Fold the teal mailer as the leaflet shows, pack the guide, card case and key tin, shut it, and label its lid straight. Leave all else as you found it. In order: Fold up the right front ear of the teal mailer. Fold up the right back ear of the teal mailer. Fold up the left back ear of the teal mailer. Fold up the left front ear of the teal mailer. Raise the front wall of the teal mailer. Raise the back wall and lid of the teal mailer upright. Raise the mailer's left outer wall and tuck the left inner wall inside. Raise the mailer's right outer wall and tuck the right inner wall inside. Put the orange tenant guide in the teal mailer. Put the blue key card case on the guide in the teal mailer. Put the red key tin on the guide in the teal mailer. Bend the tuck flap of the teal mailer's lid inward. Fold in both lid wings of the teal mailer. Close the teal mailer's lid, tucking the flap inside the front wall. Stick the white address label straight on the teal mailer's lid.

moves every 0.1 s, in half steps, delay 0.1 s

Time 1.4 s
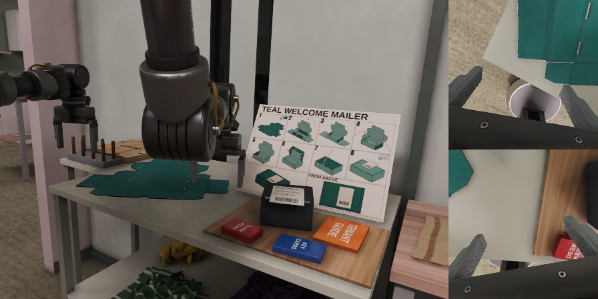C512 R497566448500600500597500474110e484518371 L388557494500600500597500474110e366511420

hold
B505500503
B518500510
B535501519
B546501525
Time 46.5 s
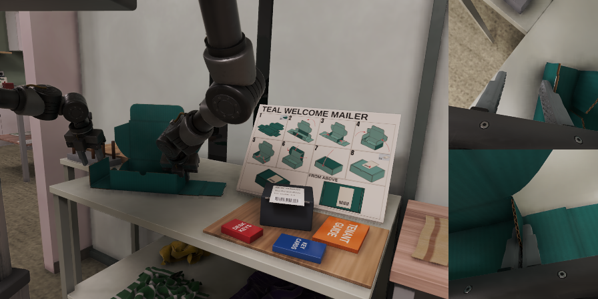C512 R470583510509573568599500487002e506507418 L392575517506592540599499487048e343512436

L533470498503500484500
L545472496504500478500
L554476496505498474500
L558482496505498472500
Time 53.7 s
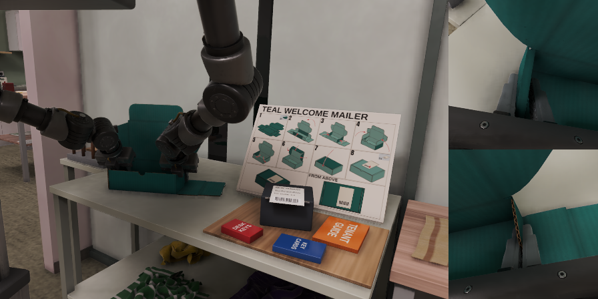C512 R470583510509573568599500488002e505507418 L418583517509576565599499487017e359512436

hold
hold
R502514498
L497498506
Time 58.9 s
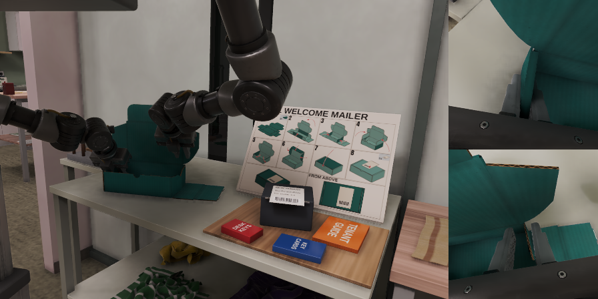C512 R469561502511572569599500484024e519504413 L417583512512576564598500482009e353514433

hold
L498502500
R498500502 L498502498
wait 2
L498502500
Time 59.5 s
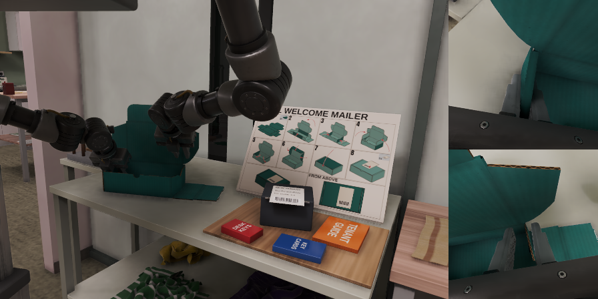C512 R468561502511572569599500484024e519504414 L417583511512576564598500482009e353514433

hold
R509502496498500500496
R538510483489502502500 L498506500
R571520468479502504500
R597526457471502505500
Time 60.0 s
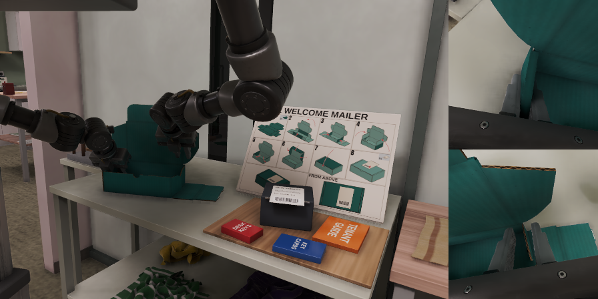C512 R471562501511573567599500483024e520505412 L417583511512576564598500481009e352514433

R608528455469502504496e524520435 L500508500498500500500
R611530451469502504500e516516446 L498506500497500495500
R606534452471504505496e509510461 L498506500498500491500
R587554459475502505500 L496506499496500489500
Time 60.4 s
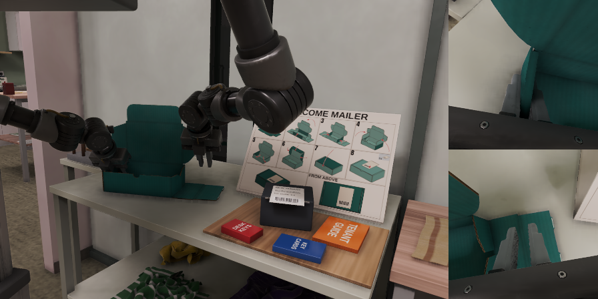C512 R490567492510585552598500482016e525508399 L417583511513576564598499482009e352514432

R564572471481502503497 L496506499496500491500
R533584484 L498506500497500493500
R511572496496500499497
R494546501
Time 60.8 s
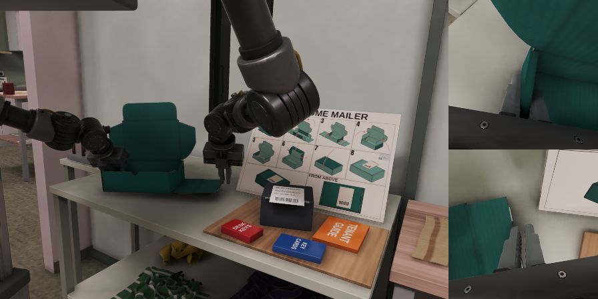C512 R504579486508591540598500481008e526509396 L417583511518576563598492481009e350515431

R489520504
hold
R496500501
hold
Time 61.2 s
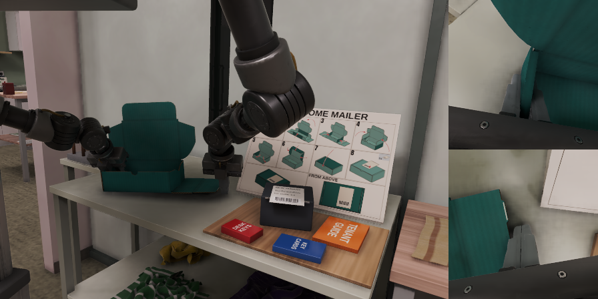C512 R503585486508591540598500481000e524509397 L416583511518576563598492482009e350515431

hold
R489494502
R483488503
R479480504 L500506500
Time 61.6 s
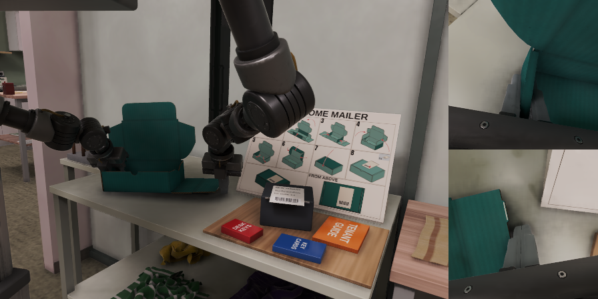C512 R502584486508591540598499481000e524510397 L416583512518576563598492481009e350515431

R479476504
R474472507 L504506499498500502500
R470474507 L506508499499500504500
R466478508 L506508499499500506500
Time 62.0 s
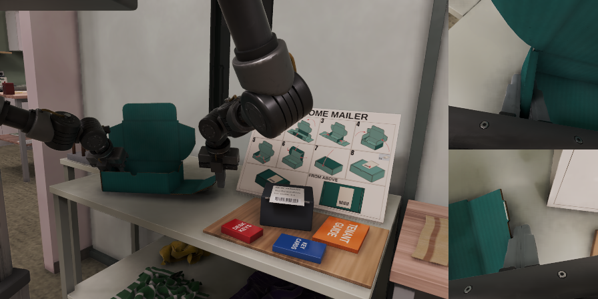C512 R499580486508591540598499481000e523510397 L416583512516576563598495481009e350514431

R466480508 L506508499499500504500
R468484508 L506508499499500504500
R474488507 L506508499499500504500
R485494505
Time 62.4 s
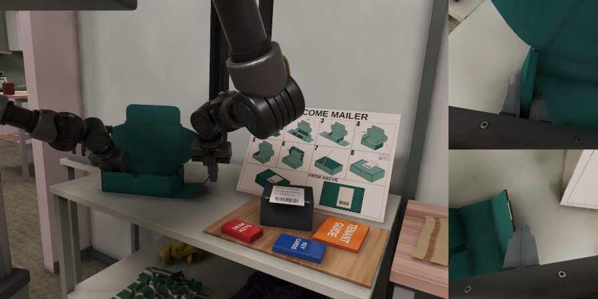C512 R494576487508591540598499481000e520511398 L416583512512576564598500481009e352514432

hold
hold
hold
R498502502500500500540
R498502502500500500540
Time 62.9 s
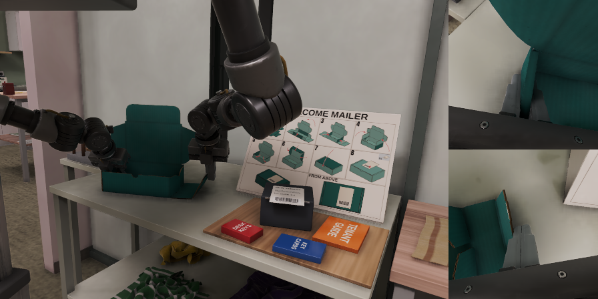C512 R493575488508591540598499481000e519511399 L416583512512576564598501481009e352514433

R498502502500500500540
R498502502500500502540
R500502502500500502529
hold
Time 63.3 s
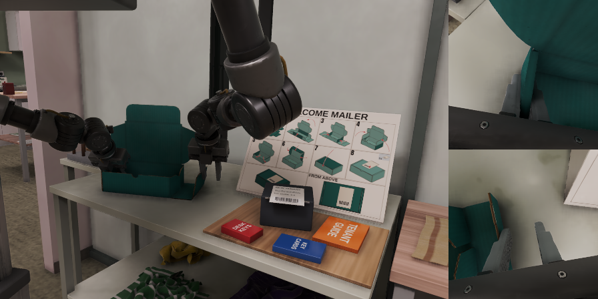C512 R492575488508591540598500481041e519511399 L416583512512576564598501481009e352514433

hold
hold
R503502515
R509502540
R511502551e493484548
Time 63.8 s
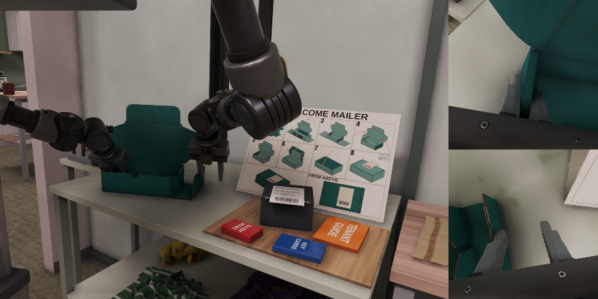C512 R492575488507591540598500481048e519511399 L416583512511576564598501482009e353514433

R507500538
R495490517502502502500
R480478507505500507500
R468468508508500514500
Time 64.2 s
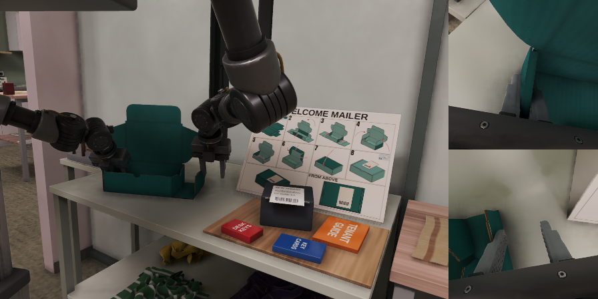C512 R494575495507591540598501481048e518509405 L416583512511576564599500483009e353514432

R455470510509500520500
R445476512512502525500
R443482514514502525500
R443490514514502521500
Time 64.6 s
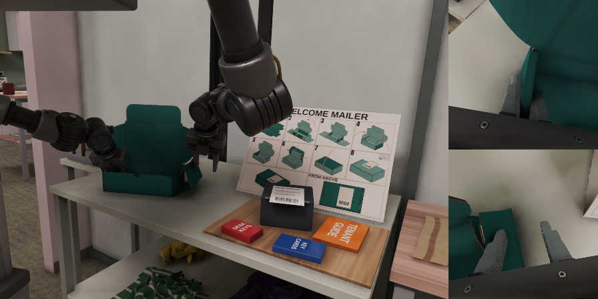C512 R486569496497589545597513481048e516511403 L416583512511576564599500483009e353514433

R443496514515502519500
R443504512512502512500
R445510510511502506500
R451516509511502494500
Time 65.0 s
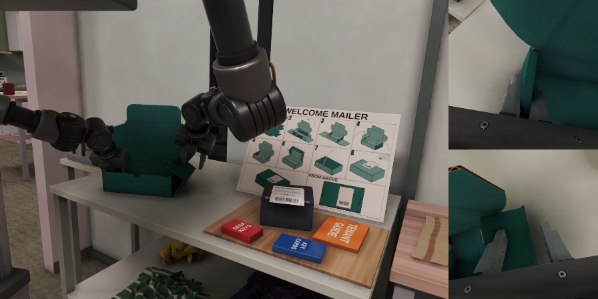C512 R475567498487584553595527481048e512513400 L416583512511576564599500483009e353514433

R458520508511504484500
R464520508509504473500
R468518506506502469500
R475516505504502468500
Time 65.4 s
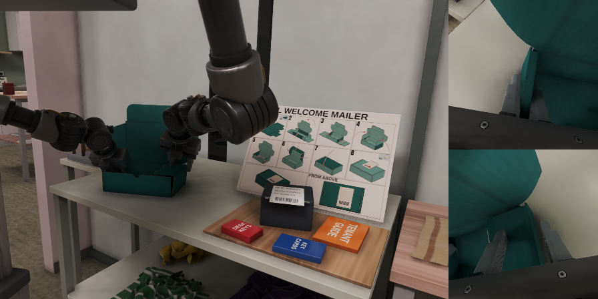C512 R466570500495580559596520481048e509514402 L416583512511576564598500482009e353514433

R485516505503500470500
R495520505504500476500
R505526507507500485500e496490524
R517532509509500496500e502494511
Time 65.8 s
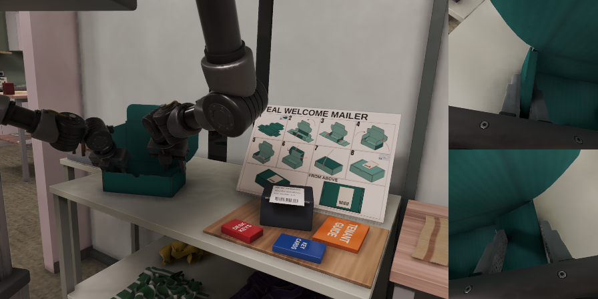C512 R463573501511578562598501481048e505512409 L416583512511576564598500482009e353514433

R531536510506500499500
R535532508504500499500
R525520507
R511508504
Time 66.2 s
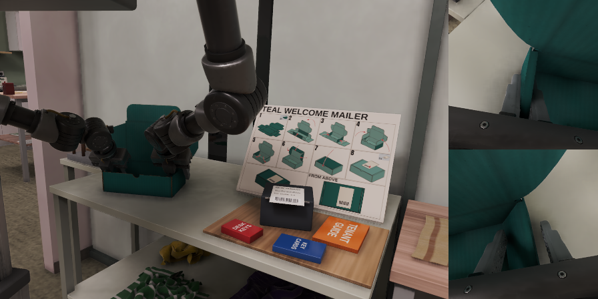C512 R467579502513575565598500481048e506511410 L416583512511576564598500482009e353514433

hold
hold
R502502502500502500496
hold
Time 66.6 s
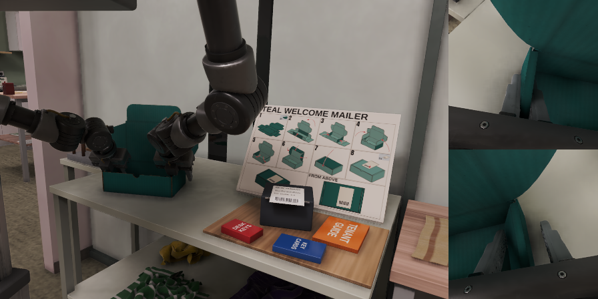C512 R468580502513574566598500481048e506511410 L416583512511576564598500482009e353514433

hold
R504500503500500500496
hold
R504500503500500500496
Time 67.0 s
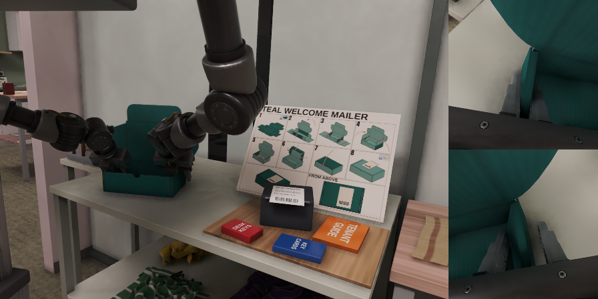C512 R468580502513574566598500481041e506511410 L417583512512576564598500482009e353514433

hold
R502500500500500500496
hold
R502500500500502500496
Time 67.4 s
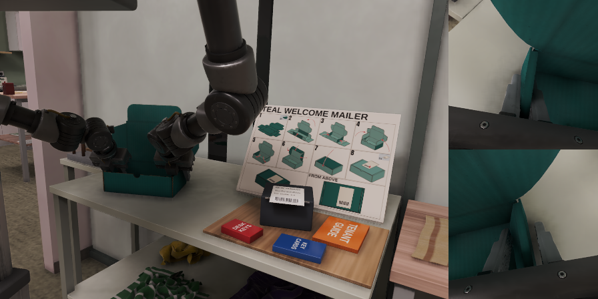C512 R468580502512574566598500481033e506511410 L417583512512576564598500482009e353514433

hold
R506502503500502498496
hold
R506502501500500498496
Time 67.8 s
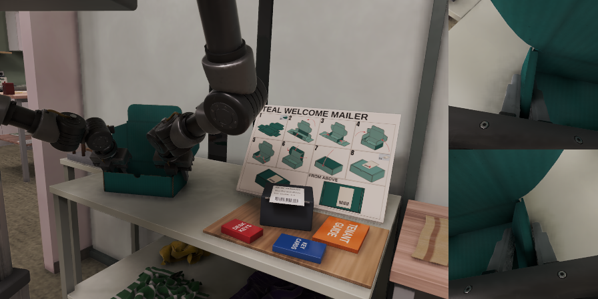C512 R467580502513574566598500481026e506511410 L417583511512576564598500482009e353514433

R506500501
R508502501498502498496
R506502501498502498500
R506504501498502498496
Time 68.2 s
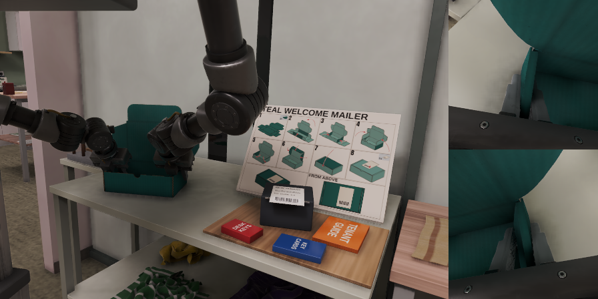C512 R467580502512574566598501482022e506511410 L417583511512576564598500482009e353514432

hold
R506504501499502496496
hold
R506504501497502495506
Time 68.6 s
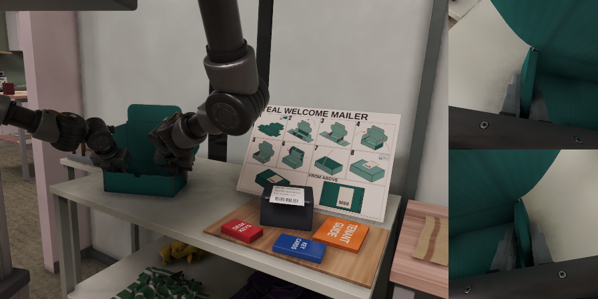C512 R468580502511574566598502482020e506511409 L417583511512576564598500482009e353514432

hold
hold
R504504501497502493506
hold
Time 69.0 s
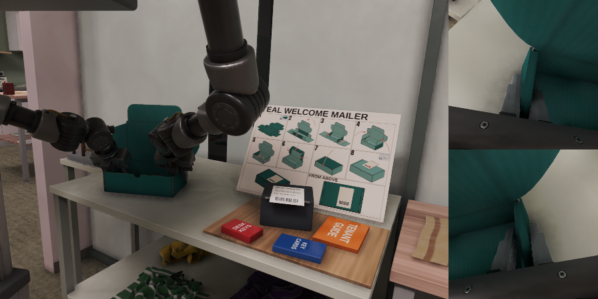C512 R468580502511574566598502482019e507511409 L417583511512576564598500482009e353514432

hold
hold
R504512499494502497510
R503516494491502496504
R501516494
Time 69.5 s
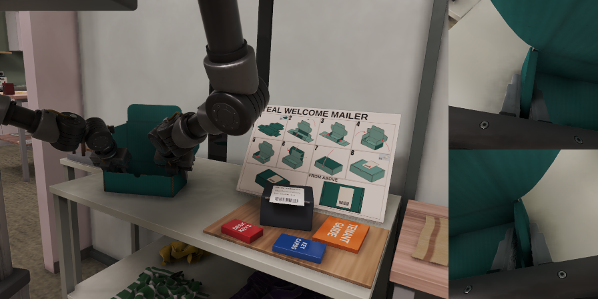C512 R468580502511574566598502481024e506511409 L417583511512576564598500482009e353514432

hold
hold
R504506499496500499497
hold
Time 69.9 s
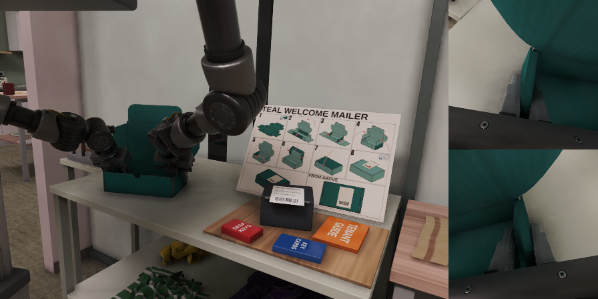C512 R468581502512576564598500481024e505511410 L417583511512576564598500481009e353514433

R504506499
hold
hold
R504506499498502498490
R504506499498502498490
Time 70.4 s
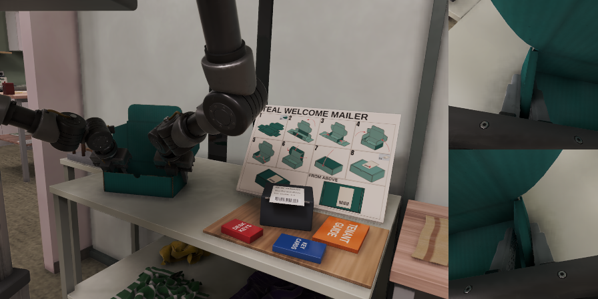C512 R468581502511576563598501481021e505511409 L417583511512576564598500481009e353514433

R502508498499500496491
R502506500497500495492
R500508500497500495493
R496508501497500495495
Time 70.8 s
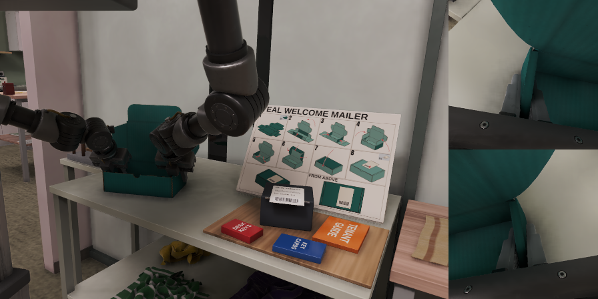C512 R469581501511576564598502481009e506511409 L417583511512576564598500481009e353514433

hold
hold
R498504502500500500509
R499504504504502499500
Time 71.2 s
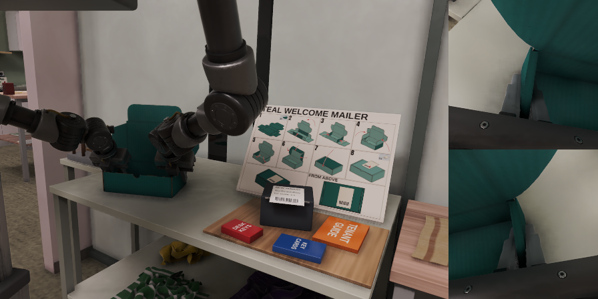C512 R469581501512576564598500481009e506511409 L417583511512576564598500481009e353514433

R499506504
R499510504
R499516504502500500509
R499524504
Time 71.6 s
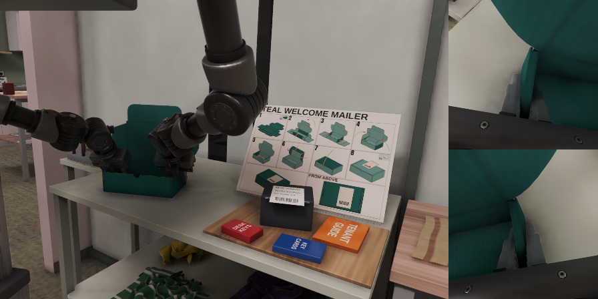C512 R469581501513575564598500481010e506511409 L417583511512576564598500481009e353514433

R500530502
R500534502500502500509
R500538502
R500536502
